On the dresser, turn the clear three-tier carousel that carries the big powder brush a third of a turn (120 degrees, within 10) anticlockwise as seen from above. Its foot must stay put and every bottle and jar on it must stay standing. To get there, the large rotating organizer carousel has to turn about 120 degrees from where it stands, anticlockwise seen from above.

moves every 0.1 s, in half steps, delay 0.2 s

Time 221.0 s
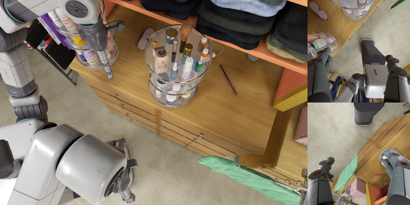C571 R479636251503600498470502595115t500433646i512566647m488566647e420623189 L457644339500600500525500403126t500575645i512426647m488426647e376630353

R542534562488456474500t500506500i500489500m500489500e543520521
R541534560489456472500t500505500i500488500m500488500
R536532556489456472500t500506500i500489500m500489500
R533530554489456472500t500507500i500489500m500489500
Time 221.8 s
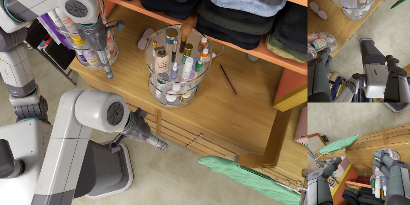C571 R497650276541591495429536560073t500450646i512540647m488540647e433629196 L457644339500600500525500403126t500575645i512426647m488426647e376630353

R528532551492456474500t500509500e515508498
R526532550492454474500t500505500i500499500m500499500e516508493 L498496496
R521530547494454475500t500509499i500491499m500491499e515508490
R519530546494454475500t500502500i500499500m500499500e517508487
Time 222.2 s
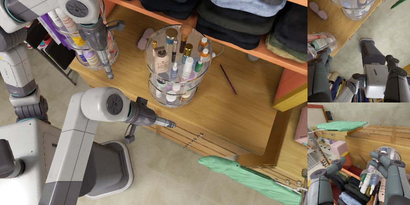C571 R504657287558582504422553533056t500460646i512534647m488534647e435630197 L458644339500600500525500403126t500575645i512426647m488426647e376630353

R517532545496454475500t500505499i500496499m500496499e520510486
R511530544496456475500t500501500i500503500m500503500
R504530544496456475500
R497528545499456474500
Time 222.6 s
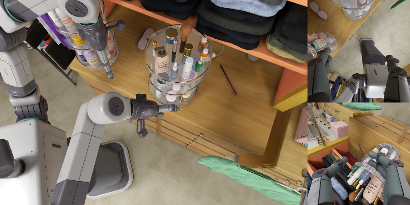C571 R508665300568570523428570502047t500466645i512530646m488530646e439632194 L458644339500600500525500403126t500575645i512426647m488426647e376630353

R488530544501456475500e518508478
R475530546505454473500e512506477
R460528548510456471500
R441532553516462470500
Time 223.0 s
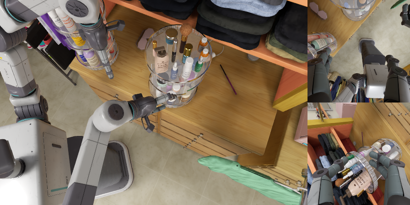C571 R507670309569559542443580483049t500466645i512533646m488533646e442633191 L458644339500600500525500403126t500575645i512426647m488426647e376630353

R424532562520470466500
R416534571524478463500
R418534584527486463500
R430528594529492464500
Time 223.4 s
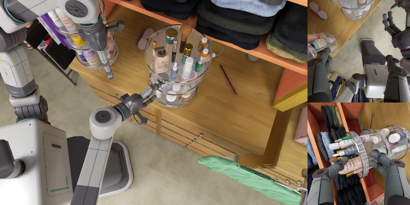C571 R492678324568533566471594483049t500466645i512533646m488533646e446637192 L457644339500600500525500403126t500575645i512426647m488426647e376630353

R440530604530498462500
R456526597526500464500
R467522583518500469500
R482512554513502478500
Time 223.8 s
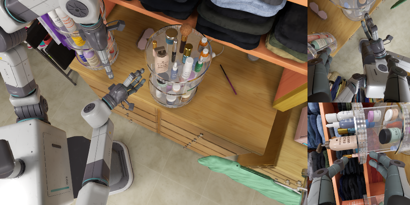C571 R482683342570506571493600499050t500466645i512533646m488533646e452644208 L458644339500600500525500403126t500575645i512426647m488426647e376630353

R489508533509502485500
R496502514
hold
hold
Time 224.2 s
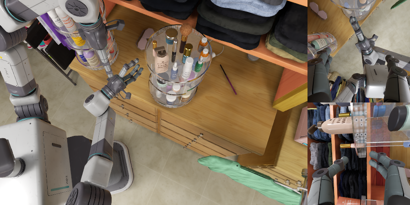C571 R478686354571490570507600507050t500466645i512533646m488533646e451652225 L457644340500600500525500403126t500575645i512426647m488426647e376630353

hold
hold
hold
R498496496
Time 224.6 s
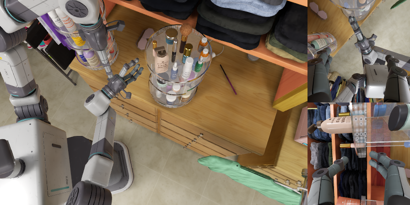C571 R478686354571490570507599507050t500466645i512533646m488533646e451653226 L458644339500600500525500403126t500575645i512426647m488426647e376630352

R494494494
R495492492
hold
hold
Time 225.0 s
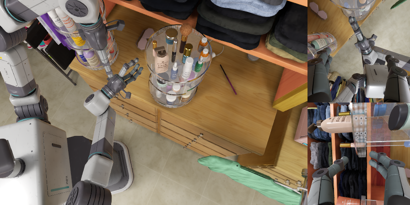C571 R478686354571490570507600507050t500466645i512533646m488533646e451653226 L458644339500600500525500403126t500575645i512426647m488426647e376630353

hold
R501498505t500502500i500498500m500498500
R506498513501502498500t500505500i500495500m500495500
R513500522501504498500t500501500i500499500m500499500e502522524
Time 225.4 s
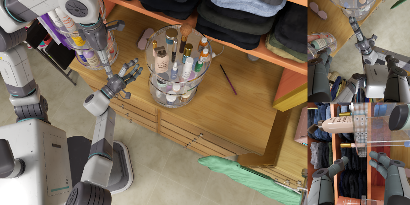C571 R478686353571490570507599507049t500466645i512533646m488533646e451653226 L458644339500600500525500403126t500575645i512426647m488426647e376630353

R517500526500506500500t500509498i500493499m500493499e512538526
R521500527500508500500t500502500i500498500m500498500e521550527
R524500526500508500500t500507499i500495499m500495499e519550527
R528498524500508500500t500498501i500500501m500500501e510540527
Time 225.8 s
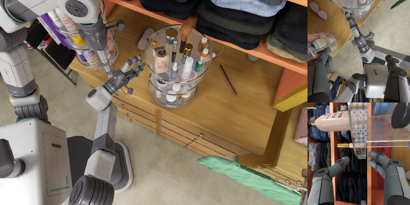C571 R482686360573490567508599507038t500473644i512528646m488528646e453659231 L457644339500600500525500403126t500575645i512426647m488426647e376630352

R524500522500508500500e506540525
R520498514e508536518
R512498507501504498500e507528511
Re506516506
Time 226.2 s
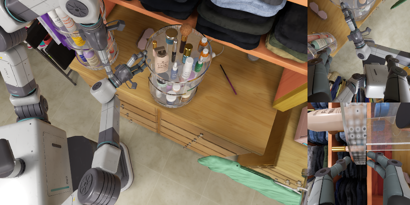C571 R487687364577490563508600506039t500472645i512528647m488528647e454665235 L458644339500600500525500403126t500575645i512426647m488426647e376630353

hold
R499496495502500501500
hold
Rt500503500i500496500m500496500
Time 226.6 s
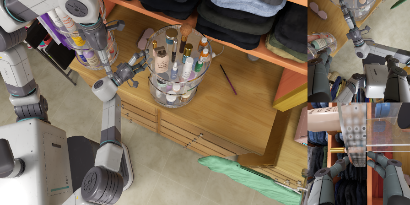C571 R488687365577489562509599506039t500471645i512528647m488528647e456669236 L458644339500600500525500403126t500575645i512426647m488426647e376630353

Rt500505500i500494500m500494500
hold
Rt500505500i500494500m500494500
Rt500505500i500497500m500499500
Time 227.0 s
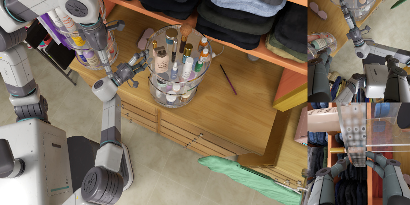C571 R488687365577490562508599507033t500474645i512524647m488524647e456669236 L458644339500600500525500403126t500575645i512426647m488426647e376630353

Rt500505500i500499499
Rt500501500i500498499m500498499
Rt500502499i500495498m500494498
Rt500502499i500494499
hold
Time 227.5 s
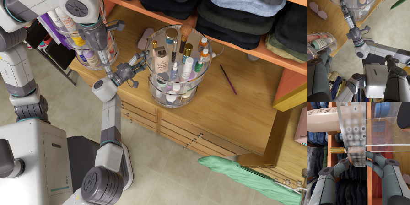C571 R489687365577490562508599507027t500478645i512522647m488522647e456669236 L458644339500600500525500403126t500575645i512426647m488426647e376630353

hold
Rt500503499m500496499
hold
hold
R499492495
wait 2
R498494496
hold
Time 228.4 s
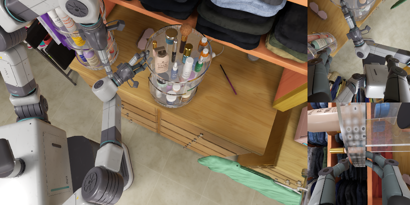C571 R489687365577490562508599507026t500479645i512522647m488522647e456669236 L458644339500600500525500403126t500575645i512426647m488426647e376630353

R497494493
R497494489500498500500
R500494481500496500500
R500494472501492498500
R505494461501490498500
R510494452501486498500i500494498m500495499
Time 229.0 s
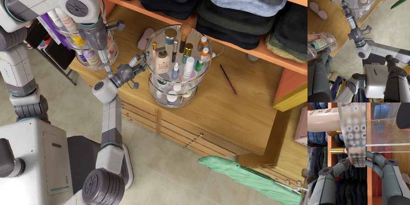C571 R489687363576490564507600507026t500479645i512523647m488523647e457668234 L458644340500600500525500403126t500575645i512426647m488426647e376630353

R516494446500484500500
R520494442500482500500
R526494441500480500500e530496422
R531494444501480498500e528500421
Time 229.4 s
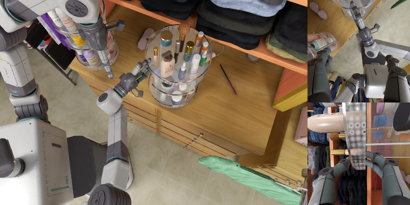C571 R491687354569490571507599507026t500479645i512523647m488523647e463666223 L458644339500600500525500403126t500575645i512426647m488426647e376630353

R536494447501480498500
R539494451500480500500
R543494456500480500500
R547494460500480500500
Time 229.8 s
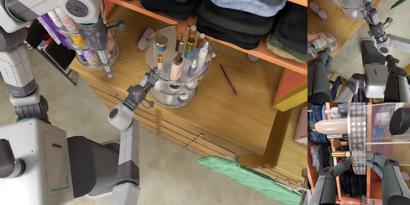C571 R498687344558490581506599508026t500479645i512523647m488523647e469666207 L458644339500600500525500403126t500575645i512426647m488426647e376630353

R551494465501480498500
R553494469501478498500
R555494474503478499500
R555492482502478501500
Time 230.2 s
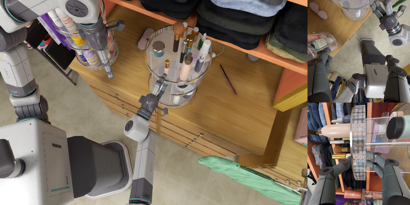C571 R508687337546490588505599509026t500480645i512523647m488523647e474674193 L458644339500600500525500403126t500575645i512426647m488426647e376630353

R547490491500480500500
R543492495501486498500
R537492496501488498500i500494499
R544494496501488498500
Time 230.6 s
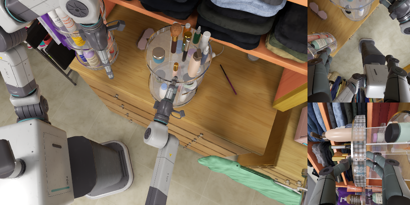C571 R518686334533490594503600509026t500480645i512523647m488523647e479694187 L458644339500600500525500403126t500575645i512426647m488426647e375630353

R552494498501486498500
R557494502503484499500
R551492507503482499500i500496499m500497499
R543492509503484499500
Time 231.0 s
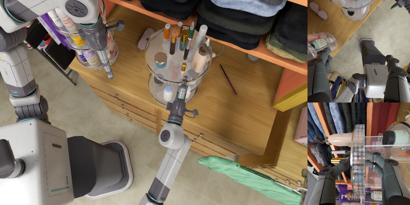C571 R529687335524491597503600509025t500479645i512522647m488522647e477725197 L457644339500600500525500403126t500575645i512426647m488426647e375630353

R534492509503486499500t500503499i500497499
R524492507502490501500
R514492504
R507492500501498498500
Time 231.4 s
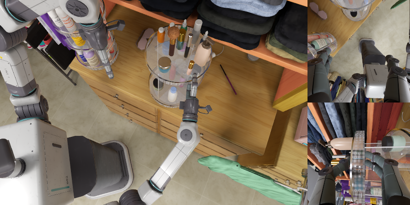C571 R538687338512490599501599510025t500478645i512521647m488521646e473728212 L458644340500600500525500403126t500575645i512426647m488426647e376630353

hold
hold
hold
Rt500502499i500498499m500498500
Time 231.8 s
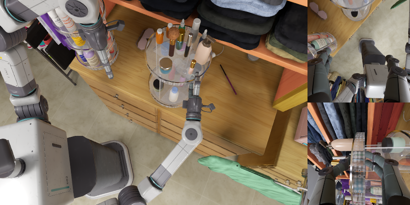C571 R539687339510490599501599510026t500479645i512522647m488522646e472725216 L458644339500600500525500403126t500575645i512426647m488426647e375630353

Rt500501500i500499500m500499500
Rt500499500i500501500m500501500
Rt500498500i500501500m500501500
Rt500497500i500502500m500502500
Rt500496500i500502500m500502500
Rt500492500i500507499m500507499
Rt500490500i500509499m500509499
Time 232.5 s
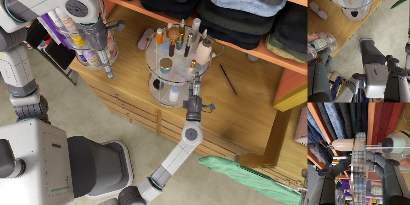C571 R539687339511490599502599510031t500477645i512525647m488525647e472725216 L458644339500600500525500403126t500575645i512426647m488426647e375630353

Ri500507499m500507499
Rm500504500
hold
hold
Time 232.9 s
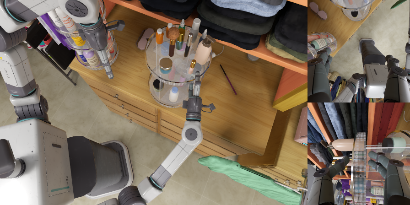C571 R539687339511490599502599510047t500468645i512532647m488532646e472725216 L458644339500600500525500403126t500575645i512426647m488426647e375630353

R497496493
R500496488
R503496479
R508496463
R508496447
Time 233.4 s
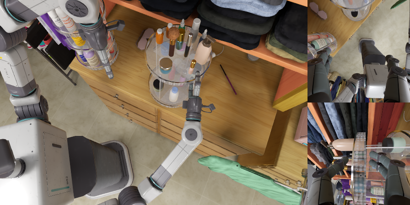C571 R539687338511490599502599510049t500466645i512533646m488533646e473726216 L458644339500600500525500403126t500575645i512426647m488426647e375630353

R507496430
R501498419
R499498416
R497496424
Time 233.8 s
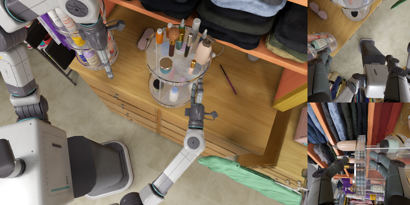C571 R541686329511490599502599510049t500466645i512533646m488533646e474728208 L458644339500600500525500403126t500575645i512426647m488426647e375630353

R494496443
R493496468
R494498487
R498496496
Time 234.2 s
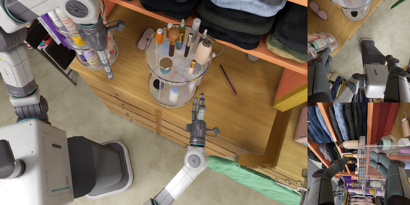C571 R542686314511490599502599510049t500466645i512533646m488533646e475732195 L458644339500600500525500403126t500575645i512426647m488426647e375630353

hold
hold
hold
hold
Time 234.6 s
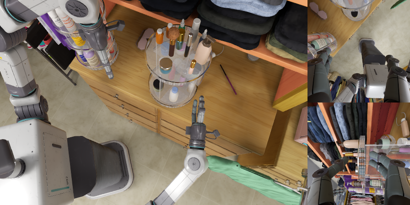C571 R541687313511490599502599510049t500466645i512533646m488533646e475732194 L458644339500600500525500403126t500575645i512426647m488426647e375630353

R498498496
hold
hold
hold
hold
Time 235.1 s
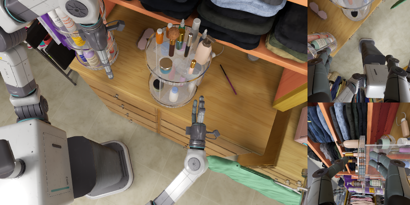C571 R541687312511490599502599510049t500466645i512533646m488533646e475732193 L458644339500600500525500403126t500575645i512426647m488426647e375630353

hold
hold
hold
hold
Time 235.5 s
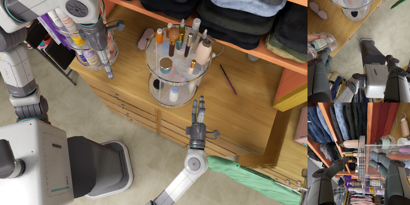C571 R541687312511490599502599510049t500466645i512533646m488533646e475732193 L458644339500600500525500403126t500575645i512426647m488426647e375630353

done
